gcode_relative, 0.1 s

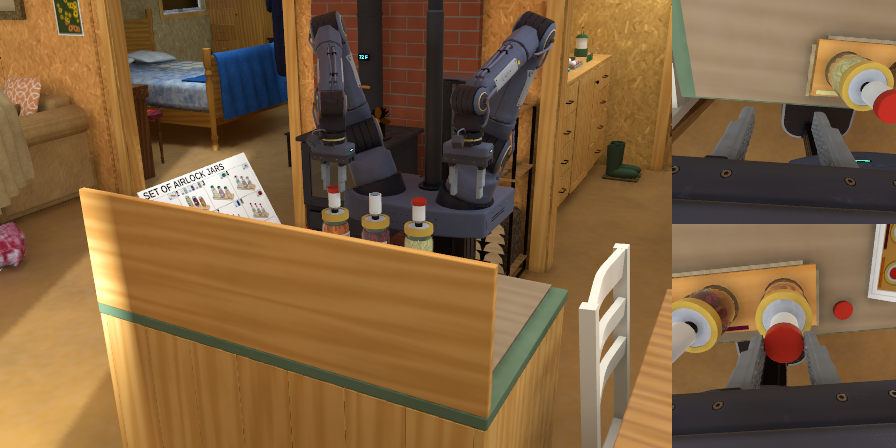R 377 -108 217, 1 0 -100, 1 -100 0, 37. L 363 264 250, 0 0 -100, 0 -100 0, 55. Base. Camera 1903 857 783, -79 -50 -35, -52 85 -3

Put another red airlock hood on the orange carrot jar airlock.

T1 G91 G1 X0.0 Y0.0 Z0.0 A0.0 B0.0 C0.0 S54.7
